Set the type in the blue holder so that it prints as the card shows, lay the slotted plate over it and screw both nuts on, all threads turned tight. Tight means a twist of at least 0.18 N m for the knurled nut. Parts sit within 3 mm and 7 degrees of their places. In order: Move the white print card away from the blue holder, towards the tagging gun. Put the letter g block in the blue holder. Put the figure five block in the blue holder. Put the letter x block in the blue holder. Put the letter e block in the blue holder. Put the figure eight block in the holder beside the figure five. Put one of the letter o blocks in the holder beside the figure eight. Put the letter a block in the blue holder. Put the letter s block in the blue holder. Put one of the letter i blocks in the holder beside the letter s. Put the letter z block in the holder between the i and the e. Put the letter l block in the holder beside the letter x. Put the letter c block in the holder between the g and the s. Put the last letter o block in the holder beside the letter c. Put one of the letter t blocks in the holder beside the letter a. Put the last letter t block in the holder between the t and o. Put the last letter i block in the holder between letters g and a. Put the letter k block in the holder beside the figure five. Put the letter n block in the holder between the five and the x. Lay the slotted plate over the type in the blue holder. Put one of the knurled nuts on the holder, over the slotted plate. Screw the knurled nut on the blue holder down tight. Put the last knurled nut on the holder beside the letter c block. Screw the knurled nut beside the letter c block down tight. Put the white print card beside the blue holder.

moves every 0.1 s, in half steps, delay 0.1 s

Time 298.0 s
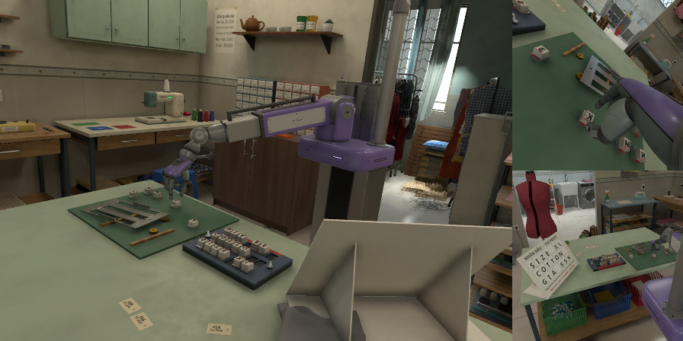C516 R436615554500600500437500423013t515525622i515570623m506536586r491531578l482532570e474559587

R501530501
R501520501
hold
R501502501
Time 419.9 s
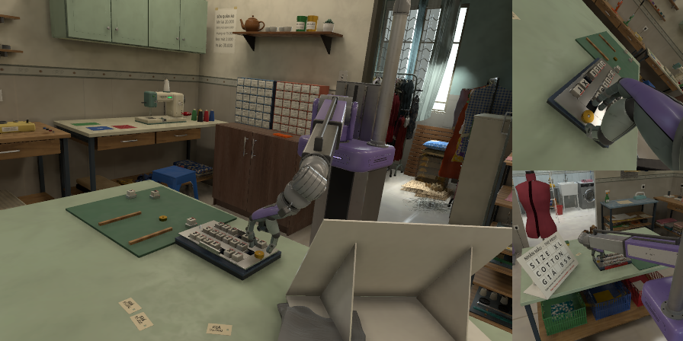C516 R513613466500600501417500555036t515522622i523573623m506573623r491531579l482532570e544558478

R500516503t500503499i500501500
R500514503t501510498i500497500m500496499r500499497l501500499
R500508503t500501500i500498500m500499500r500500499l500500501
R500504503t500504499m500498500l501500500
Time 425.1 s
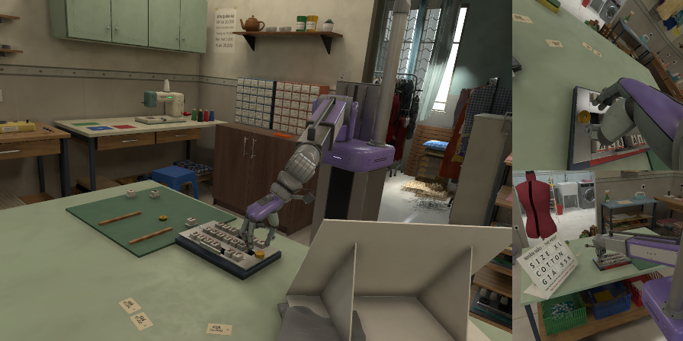C516 R511612468500600500408500461036t515522622i524573623m506573623r491531578l481532570e543557506

R500498503
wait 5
R501498501
hold
hold
hold
R504508496
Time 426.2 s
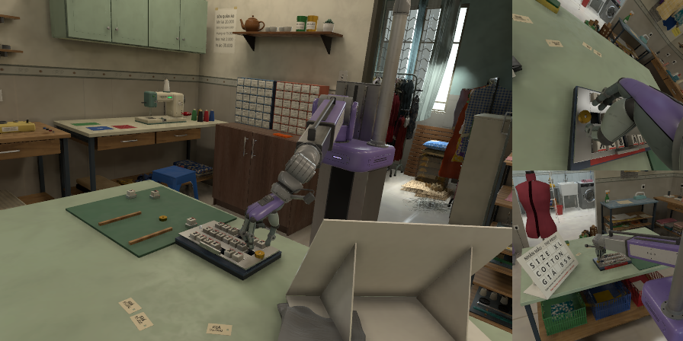C516 R512612468500600500408500461036t515522622i524573623m506573623r491531578l481532570e543557506

R510518490499498501500
R508522491
R504520499500500500500t500502500i500498500m500498500
R499514501t500504500r500500499
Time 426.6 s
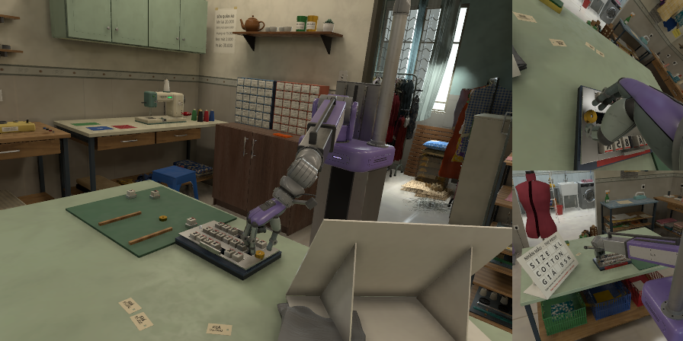C516 R513615466500600500408500460036t515522622i524573623m506573623r491531578l481532570e545560504

R499510501t501513497i499494499m500493498r500500497l501500498
R500506503t500501500i500499500m500499500r500500499l501500501
R500504503
Rr500500501
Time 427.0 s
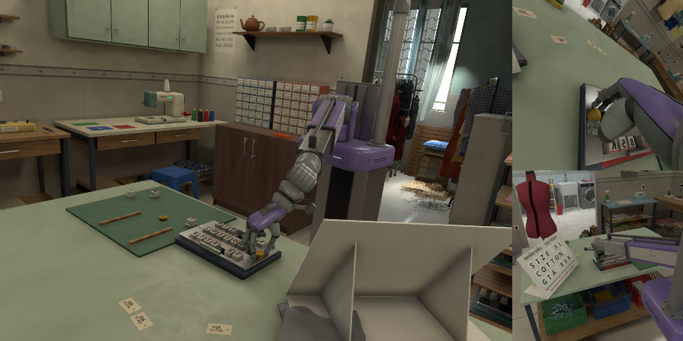C516 R513618466500600500408500460024t515530621i523569622m506568622r491531577l482532569e545562504

Rt500497501m500500501
Rt500502501i500496500m500496500
Rt500505501i500492500m500493500
Rt500508500i500490499m500493500
Rt500504500i500495500m500501500
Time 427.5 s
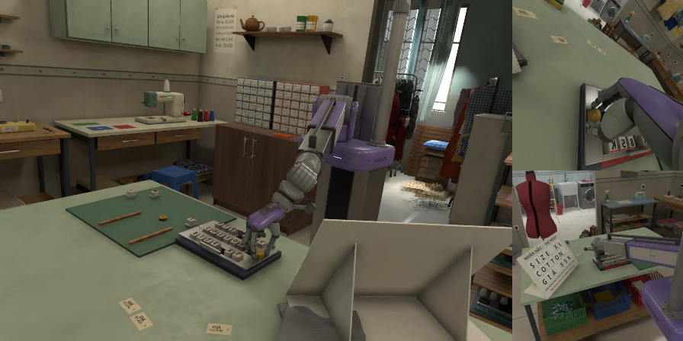C516 R513618466500600500408500460023t515529622i524567623m506567623r491531579l482532571e544562504

Rt500500499i499499500m500498499
Rt501514495i498493499m499491497r500499497l501500499
Rt503526489i497485496m499483494r500499496l501499496
Rt505535482i497481494m499480491l502499496
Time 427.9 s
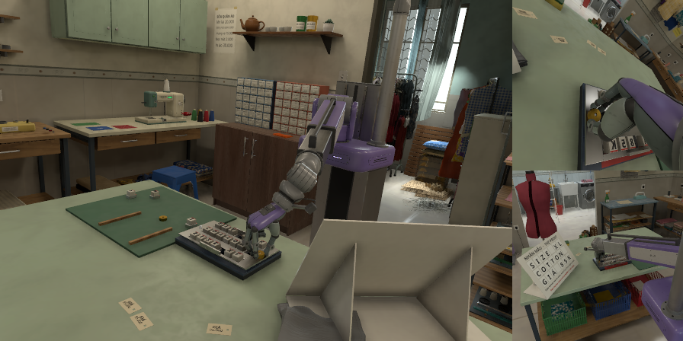C516 R513618466500600500408500460019t515531621i524564623m506566623r491531578l482532570e544562504

Rr500499496l502499496
Ri497482494m499481491r500499496l502500496
Rr500499496l501499496
Ri497481494r500499496l501499496
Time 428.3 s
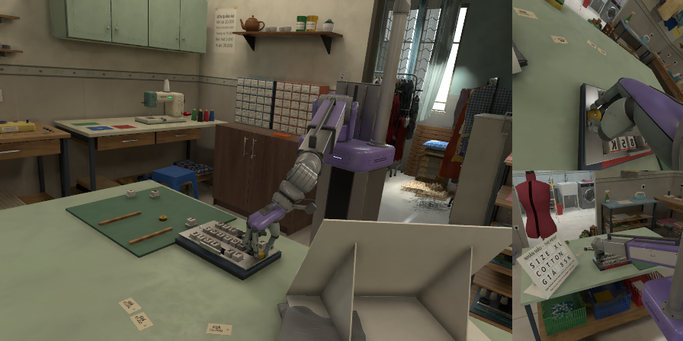C516 R513618466500600500408500460015t515533621i523563623m504564622r491530574l484531564e545562504

Rt504533483r500499496l500499496
Rr500499496
R497502503500508500500r500499496
R497502503500520500500r500499496l500501499
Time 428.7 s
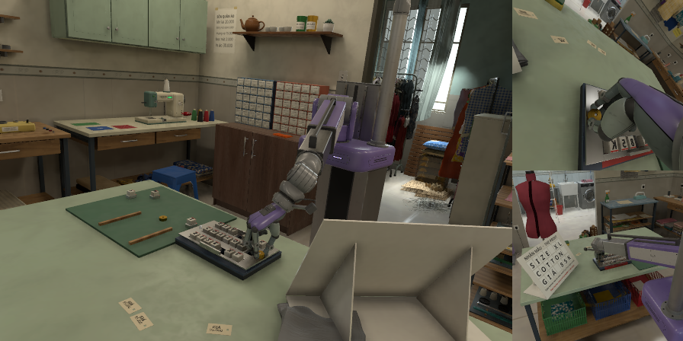C516 R513618466500600500408500461015t515533621i523563623m503563622r492528569l483530559e545562504

R500502503500530500500
R500502503500534500500m502483492r500500496l500501499
R500502503500528500500
hold
